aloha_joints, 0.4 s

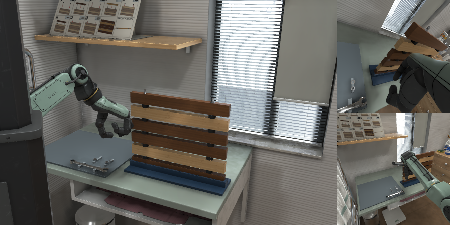R joints 46 -9 116 -26 -80 43, 314 -349 894, -1 -1 -100, -1 -100 1, 6, tips 22 38 128, 24 74 130, 8 52 89, -13 48 79. Torso joints 751. Base. Camera -745 -152 1342, 89 -33 -31, -34 -94 1
[0.802, -0.153, 2.025, -0.452, -1.394, 0.744, 0.05, 0.022, 0.038, 0.128, 0.024, 0.074, 0.130, 0.008, 0.052, 0.089, -0.013, 0.048, 0.079, 0.751, 0.000, 0.000, 0.000]

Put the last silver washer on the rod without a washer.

[0.669, -0.091, 1.762, -0.503, -1.250, 0.917, 0.05, 0.022, 0.039, 0.128, 0.024, 0.074, 0.131, 0.008, 0.052, 0.090, -0.013, 0.048, 0.079, 0.751, 0.000, 0.000, -0.001]
